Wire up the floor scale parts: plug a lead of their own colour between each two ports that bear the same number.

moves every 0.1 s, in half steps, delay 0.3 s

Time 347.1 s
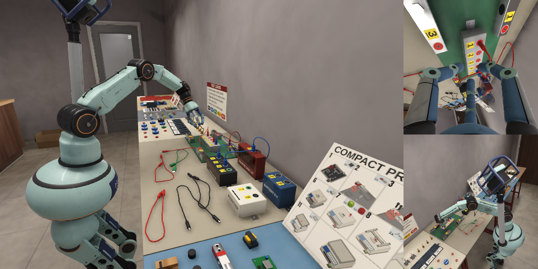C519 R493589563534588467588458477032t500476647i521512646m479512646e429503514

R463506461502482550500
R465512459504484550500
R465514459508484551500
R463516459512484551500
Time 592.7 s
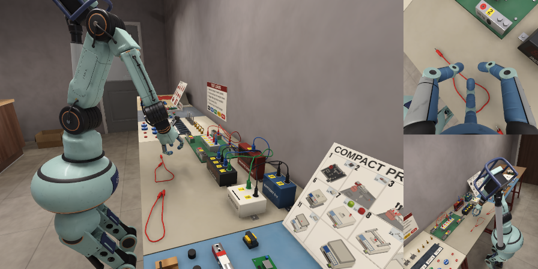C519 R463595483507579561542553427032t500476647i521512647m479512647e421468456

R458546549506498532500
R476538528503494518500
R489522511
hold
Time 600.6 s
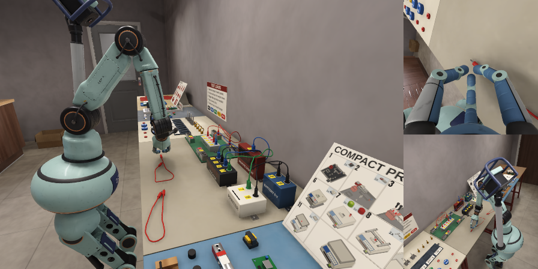C519 R447607508481572566521569431010t500486647i511508648m489508648e435478466

R520504445500496500500t500490500i510504499m490504499
R515502457
R505500486500498500500
Ri503502500m497502500
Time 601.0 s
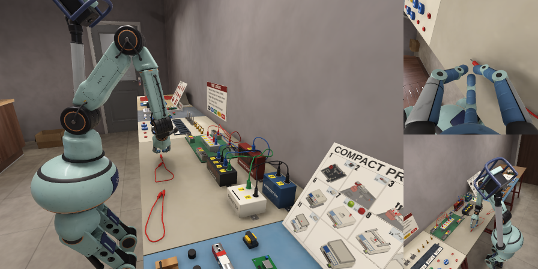C519 R449607504480572566521569431014t500484647i512508647m487508647e437479463

hold
hold
hold
R495514516t500506500i495497500m505497500
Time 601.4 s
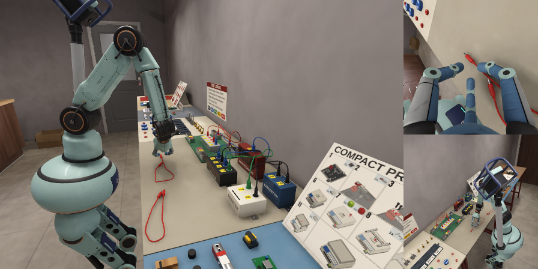C519 R450607500479572566522569431031t500476647i520512647m479512647e437479462

R488526531
R485530535500502500500i495497500m505497500
R488528533t500506498i493496497m507496497
R492530522t500501500i499499500m501499500
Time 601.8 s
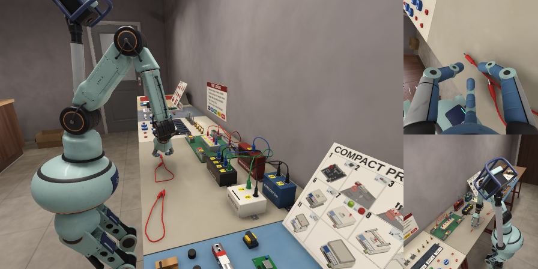C519 R449609502479572566522569431027t500479647i519511647m481511647e439481464

R497528510
R500520502i502501501
R500512500t500499500
R500508500
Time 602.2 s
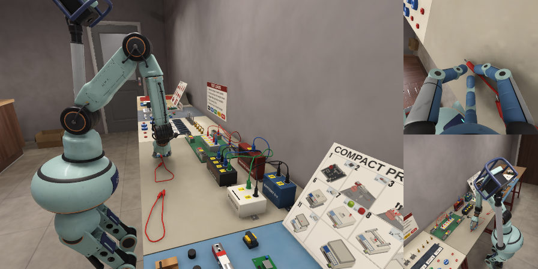C519 R447616508479572566521569431016t500484646i514508646m486508646e444486467

Ri501504501m499504501
Ri501505502m499506501
Ri502506502
Rt500504500i493499500m508499500
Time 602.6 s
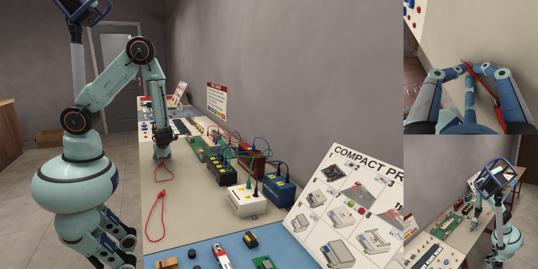C519 R447618508480572566522569431016t500482647i514505645m486505645e445487467

Ri489498497m511498497
Ri490499497m510499497
R500502500i496501499m504502499
Ri496502500
Rt500502500i497502500m503503500
Rt500502499m502503500
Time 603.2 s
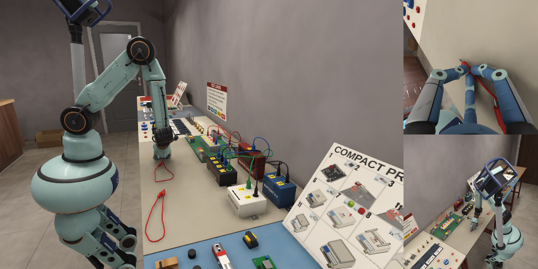C519 R447618508480572566522569431006t500486647i509503645m491503645e445487467

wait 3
R500492500
R500476500
R498452500t500499501i496500499m504501499
R500436500i494498498m506499498
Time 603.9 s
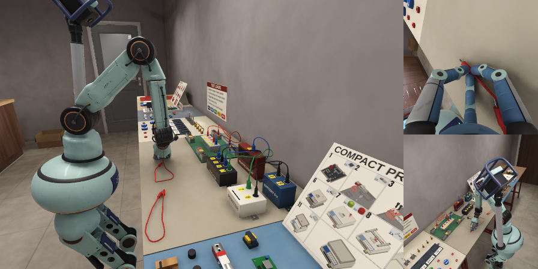C519 R447617508480572566521569431006t500487646i509504646m490505645e445486467

R500456500i493498497m508498497
Ri492498497m508498497
Ri491498497m509498497
R500500500
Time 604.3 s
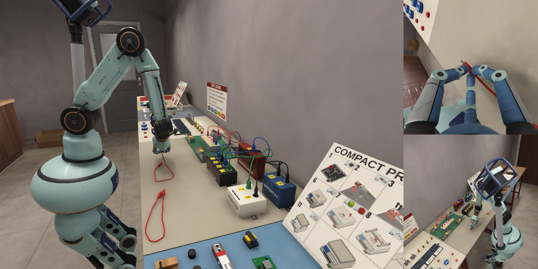C519 R447607508480572566522569431007t500486647i509505646m491505646e436478467

hold
R500496500
R502480502500498494500
R502458506501496488500
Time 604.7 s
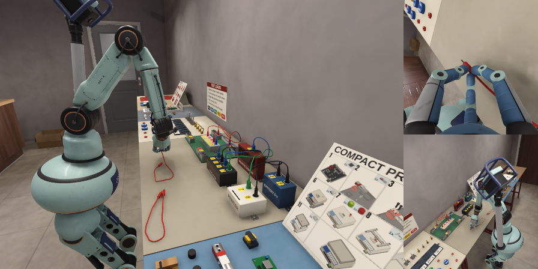C519 R447607509480572566522569431006t500486647i508505647m491505647e435478467

R503438516499488484500
R506430528495476482500
R511440537493470483500
R515456541491468487500
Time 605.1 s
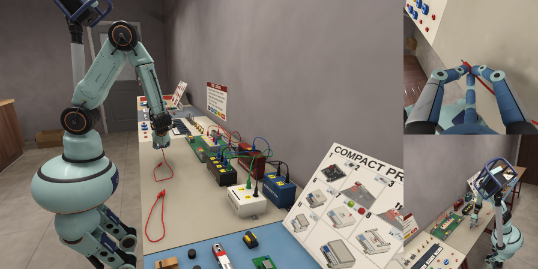C519 R447598510482574565530567432006t500486647i508505647m491505647e426471467

R519466545489468487500
R519472547487470489500
R521478548487470489500
R525484548485472489500
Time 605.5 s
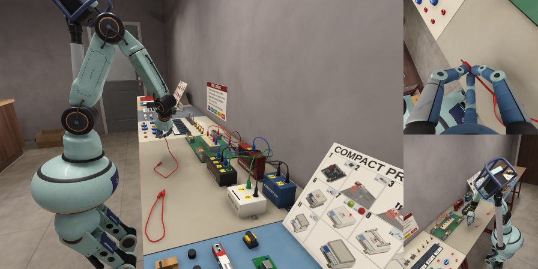C519 R450587519477581554553557438006t500486647i508505647m491505647e416466471

R527488550483472487500
R527490550481474487500
R531492548479478484500
R533494546477480480500
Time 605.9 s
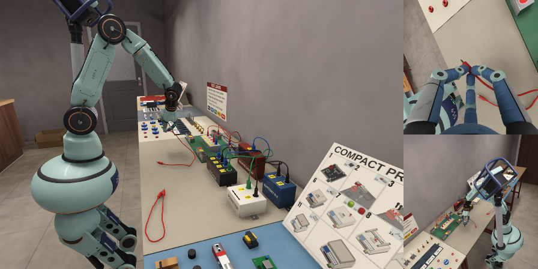C519 R454584529474589538571545445006t500486647i508505647m491505647e416467476

R537494545477484478500
R539496541478486476500
R543496539478488474500
R544496535480492472500
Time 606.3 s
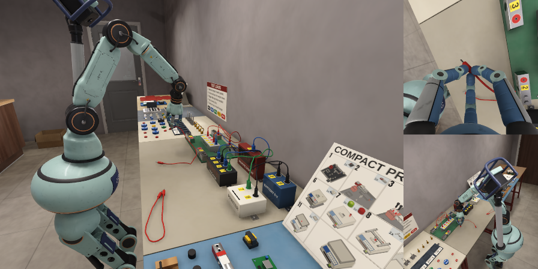C519 R462583538482597518583525451006t500486647i508505647m491505647e418470485

R546496531480494472500
R548496527480496471500
R550498524480498469500
R551498520482500469500
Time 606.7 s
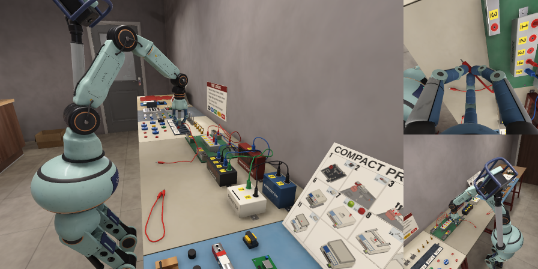C519 R472582546501600501589500455006t500486647i508505647m491505647e419474493

R551500518484500469500
R553500516484500467500
R557502514486502465500
R559506512488502465500
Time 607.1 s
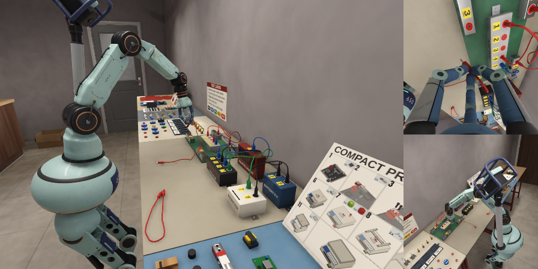C519 R484581550524596487586473457006t500486647i508505647m491505647e421478500

R561510510488502465500
R568516509488504465500
R574534505490504467500
R576548501492504473500
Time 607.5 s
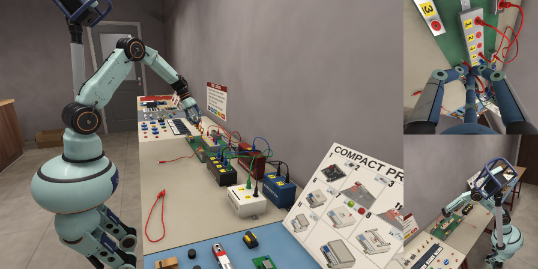C519 R498582553547585477575447460006t500486647i508505647m491505647e423485507

R552552500495502486500
R522544498496502496500
R506524496
hold
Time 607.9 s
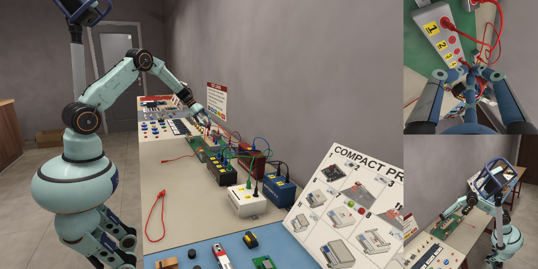C519 R513590554561574471563432461006t500486647i508505647m491505647e430496515

hold
hold
hold
R498514498494498504500
R498528498488498505500
